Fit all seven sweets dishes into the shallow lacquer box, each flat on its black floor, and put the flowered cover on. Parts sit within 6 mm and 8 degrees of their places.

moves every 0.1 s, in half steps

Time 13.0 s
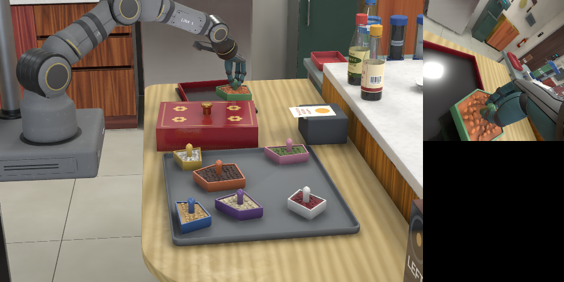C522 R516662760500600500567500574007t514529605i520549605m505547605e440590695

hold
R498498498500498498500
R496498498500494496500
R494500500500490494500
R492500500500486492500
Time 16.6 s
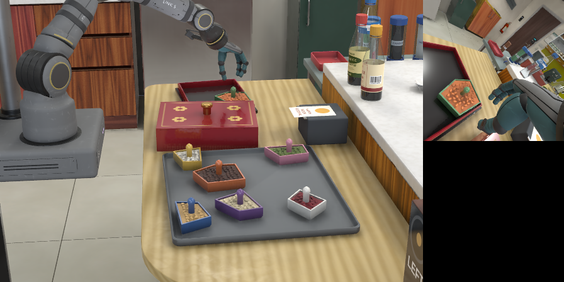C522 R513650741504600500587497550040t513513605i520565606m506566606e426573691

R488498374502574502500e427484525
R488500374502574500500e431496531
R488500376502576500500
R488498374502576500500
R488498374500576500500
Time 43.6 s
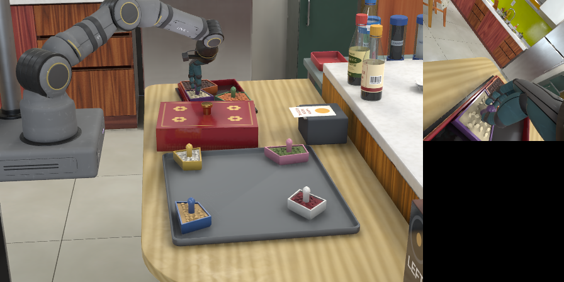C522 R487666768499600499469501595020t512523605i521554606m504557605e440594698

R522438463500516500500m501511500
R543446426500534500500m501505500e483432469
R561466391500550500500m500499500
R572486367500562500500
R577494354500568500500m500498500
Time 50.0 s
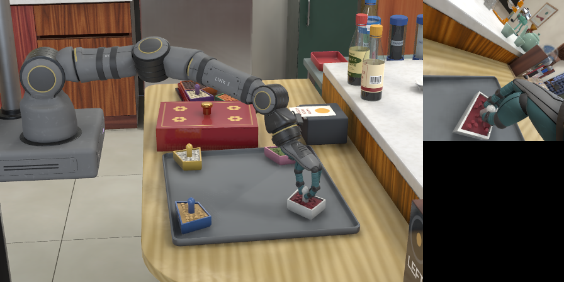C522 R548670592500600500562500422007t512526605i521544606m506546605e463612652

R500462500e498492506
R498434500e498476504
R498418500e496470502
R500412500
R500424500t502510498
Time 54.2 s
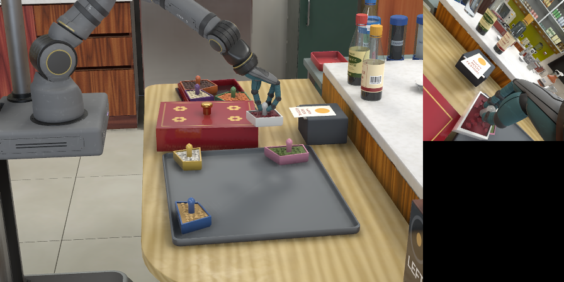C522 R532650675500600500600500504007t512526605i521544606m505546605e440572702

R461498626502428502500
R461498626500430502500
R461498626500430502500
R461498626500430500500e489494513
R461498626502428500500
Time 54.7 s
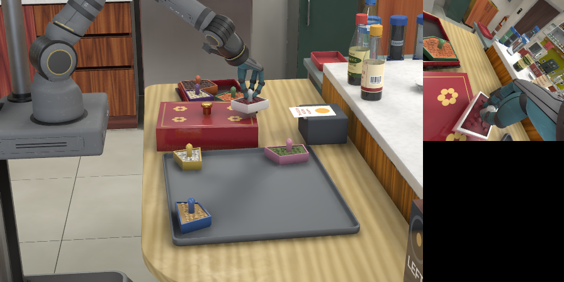C522 R523650704500600499582500557007t512526605i521544606m505546605e435568702

R461498626502428500500
R461498626502428502500
R461498626500428502500
R461500626500430500500
R461500626500430500500e513524531
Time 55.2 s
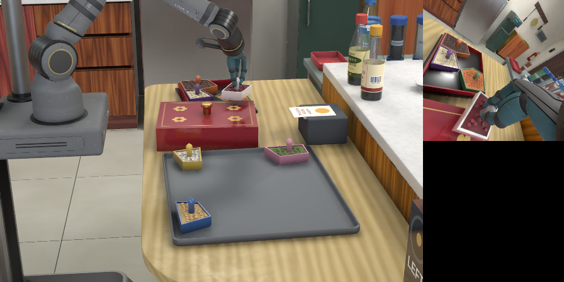C522 R515650730500600500543501590007t512526605i521544606m505546605e436570706

R461498626502430500500e516530537
R461498626502428500500
R461498624502428500500
R461500624500430500500
R463506620500432500500
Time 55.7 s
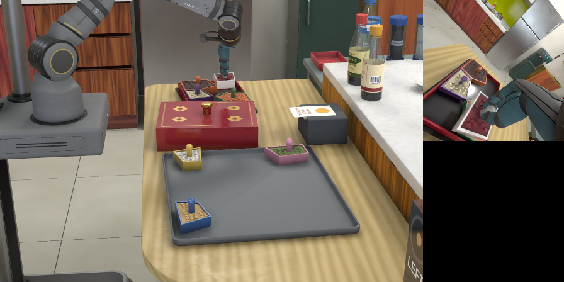C522 R507650757500600500493500600007t512526605i521544606m505546605e440577714

R465516614500436500500
R472534591500448502500
R479546567502462500500
R488546539502478500500
R495536518
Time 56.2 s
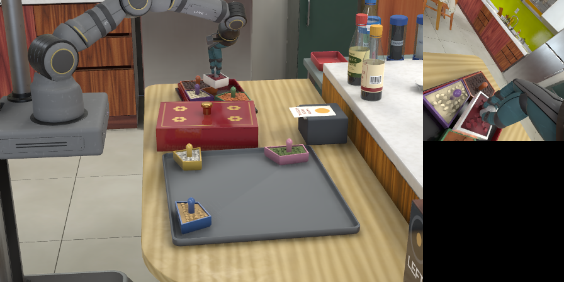C522 R501657775500600500459500591007t512526605i521544606m505546605e446591721

R498522504
hold
hold
hold
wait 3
R502496496
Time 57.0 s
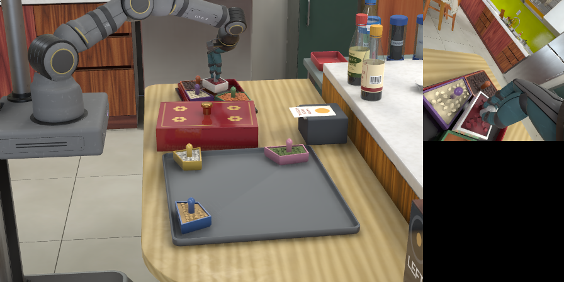C522 R501660776500600500458500591007t512526605i521544606m505546605e447593721

hold
hold
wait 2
R498500500500502498500
R494502500500504494500
R492504500500506492500
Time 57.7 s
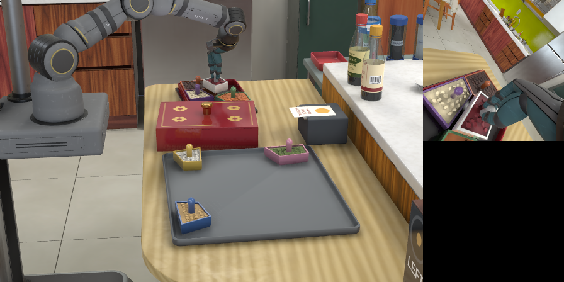C522 R501660776501600500459500591007t512526605i521544606m505546605e446592721

R492506500
R496510500
R498512498
R500512498
R500512498
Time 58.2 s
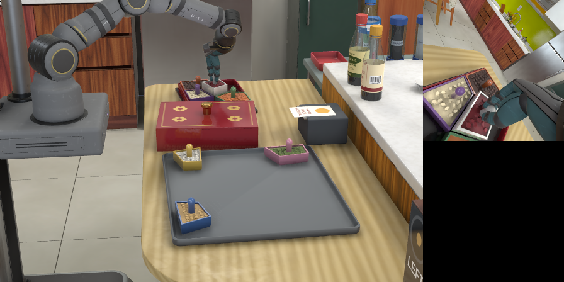C522 R500662776504600500460502592007t512526605i521544606m505546605e445590722

R500512498
R500512498
R500510498
R500510498
R500510498
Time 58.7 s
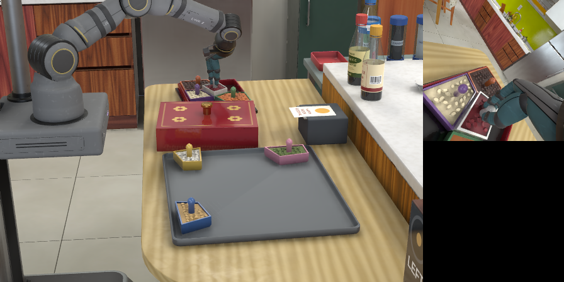C522 R500665776504600500461502592007t513526605i521544606m505546605e445591722

R500512498
R500512498
R500512498e498508508
R500508498
hold
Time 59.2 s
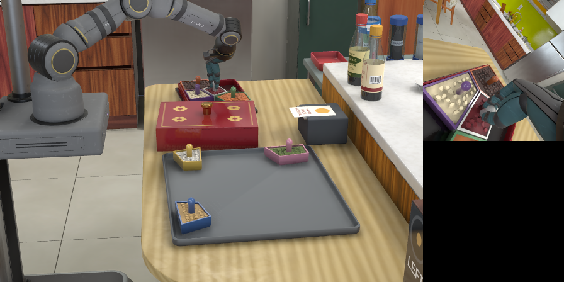C522 R500668776504600500460502592007t513526605i521544606m505546605e445593723

R500500498
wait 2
Rt501506498i499497499m500498499
R500498500t500499500i500501500m500499500
Rm500501500
Rt500499500i500502500m500502500
R500496498t500499500i500505501m500503500
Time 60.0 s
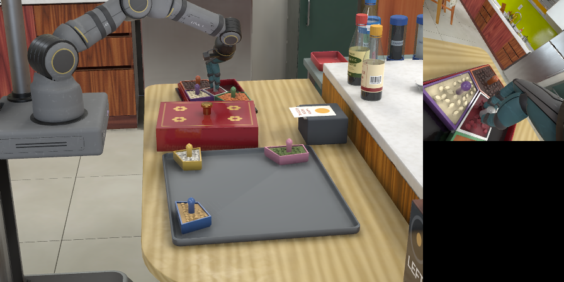C522 R500668776504600500460502592010t512523605i520544606m505547605e445593723

R500492498t501499500m500504500
R500482498t501494499i500514499m500509500
R500468498t501488499i499522497m500514500
R500438496500502500500t500487499i499521497m500515500
R501414488500506500500t500493500i500513499
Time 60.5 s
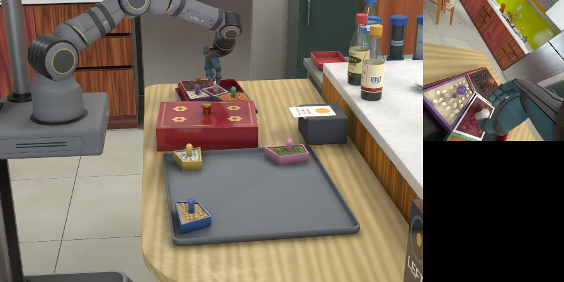C522 R500664776504600500461502592036t513513604i519562604m505560605e444591723

R506410454500524500500t500499500i501504501
R510424413502546500500t500502500i501499501
R513454379502566502500
R512476365504574502500e446414446
R512492359502576502500t500501500e448428450
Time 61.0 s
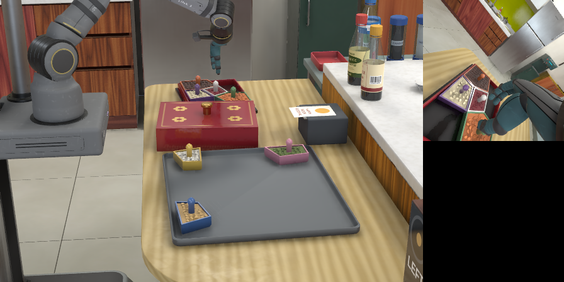C522 R503650757503600500497500600041t513512604i520566605m505565605e436574714

R510498359502576500500e450440452
R508500358502578500500
R506500360502578502500
R504500360502578502500
R504500360502578502500
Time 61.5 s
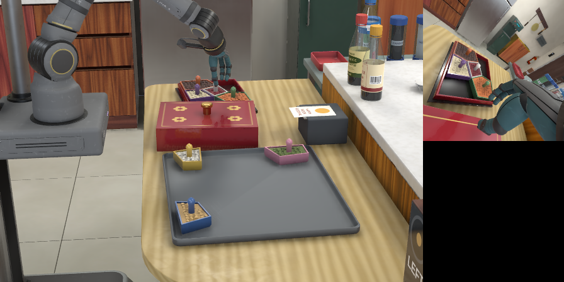C522 R504650728503600500551498586040t513513604i520566605m505566605e427563704

R502500360502578500500
R500500360500578500500
R498500362500576502500
R496500362500576502500
R496500362502576502500
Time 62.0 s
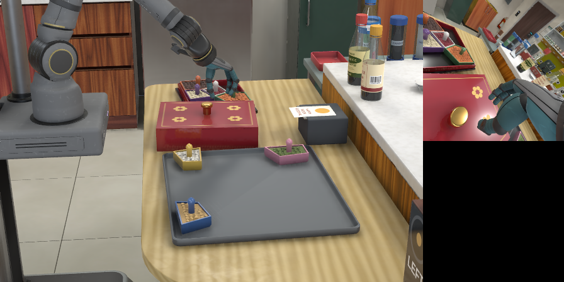C522 R504650702502600500586498551040t513513604i520566605m505566605e419558696

R494500362500578500500e481492485
R494500362500578500500
R492500362500578500500
R490500362500578502500
R488500362500578502500
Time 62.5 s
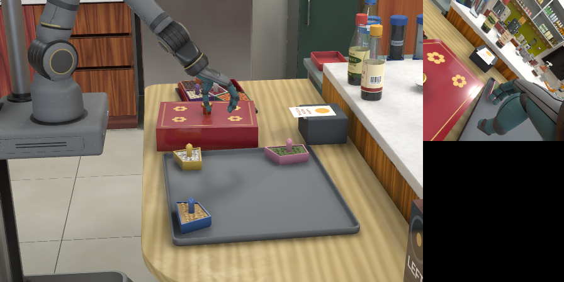C522 R502650671501600500600499492040t513513604i520566605m505566605e417556693

R486500362500576500500
R486500362500576500500e542522542
R484500363500578500500
R482500365500578502500
R480498365500578500500
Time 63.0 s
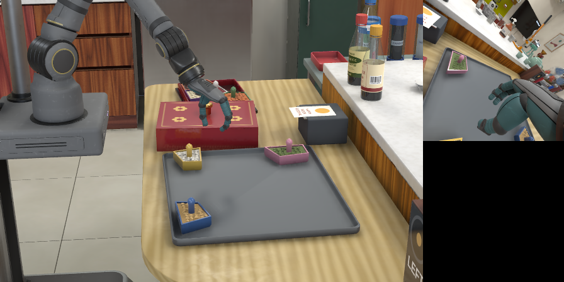C522 R498650642501600501580500440040t513513604i520566605m505566605e425561701

R478498363500578500500
R476500363500578500500
R476500363500578502500
R474500363498578502500e602606490
R472500363498578502500e593606466
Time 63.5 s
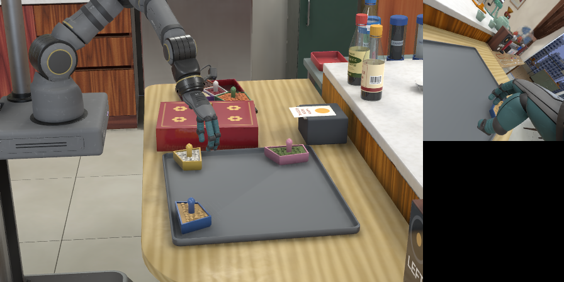C522 R493650614500600500536500407040t513513604i520566605m505566605e445578705

R470500365498578500500e582604442
R468502365500578500500e567598419
R466510369500574500500e554592402
R467522379500570500500
R474544409498552500500
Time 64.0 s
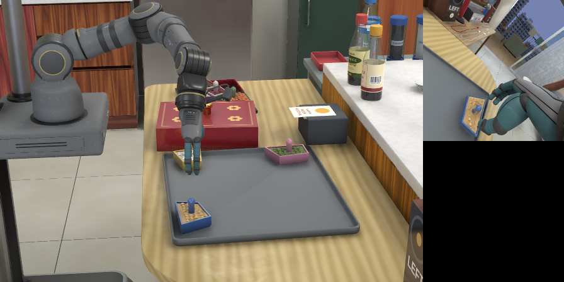C522 R487652587500600501484501401040t513513604i520566605m505566605e459598688

R483562441498534500500
R493562472
R498548490
R500526498
R500512500
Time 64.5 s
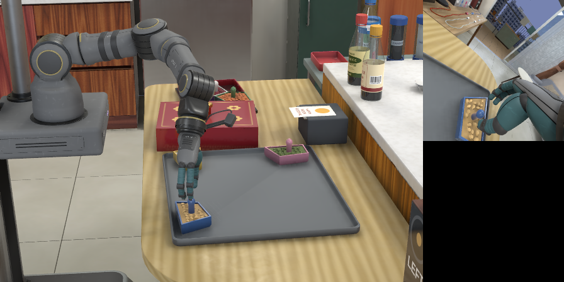C522 R485662582500600500474500404040t513513604i520566605m505566605e461607680

R500502500500500500500
R500500500
hold
hold
hold
hold
R500500502
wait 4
R500510500t500505500i500495500m500495500
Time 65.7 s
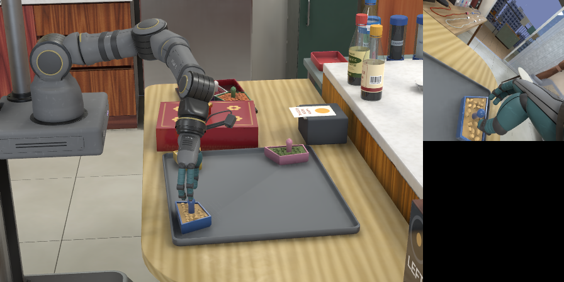C522 R485662582500600500474500404040t513513604i520566605m505566605e461607681

R502520500
R502530500i500495500m500495500
R502534500t500504500i500495500m500495500
R500532500t500504500i500495500m500495500
R500528500t500504500i500495500m500495500
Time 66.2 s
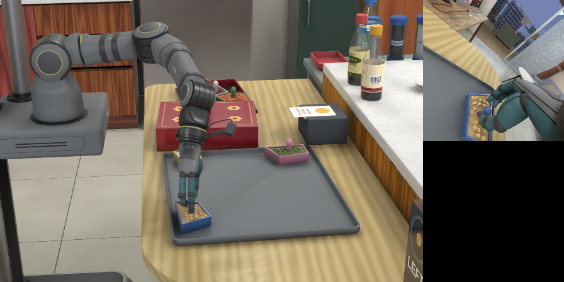C522 R485667582500600500474500404028t513518604i520559605m505559605e461609680

Rt500504500i500495500m500495500
R500508500t500504500i500495500m500495500
Rt500504500i500495500m500495500
Rt500504500i500494500m500494500
Rt500504500i500494500m500494500
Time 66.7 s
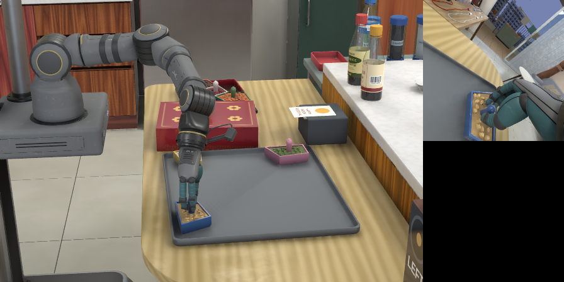C522 R485670582500600500474500404014t513524605i520551606m505551606e462610680

Rt500505500i500494500m500494500
Rt499505500i500494500m500494500
Rt500502499i499498499m500498499
Rt500506498i499497499m500497498
Rt501511496i498496497m500496496
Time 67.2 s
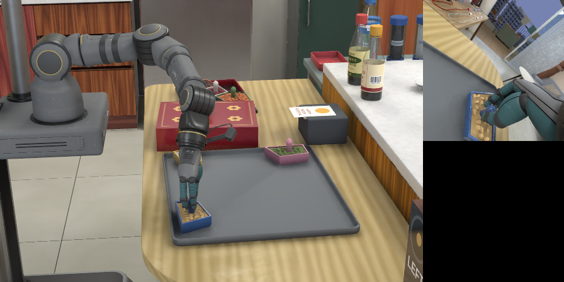C522 R485670582500600500474500404008t513526605i520546606m505547606e462610680

Ri499496498m500496497
Rt501511497i499495498m500494497
Rt500507498i499496499m500495498
hold
R500492500
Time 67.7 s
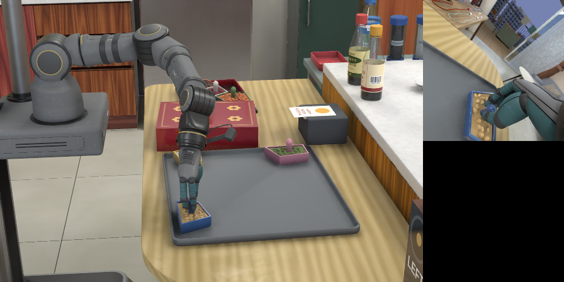C522 R485670582500600500474500404007t513527604i520546605m506547605e462610680

R500482500
R500458500e498486504
R500428500e496474504
R503396512500496500500e493456516
R505372530500488500500t500509498e487436533
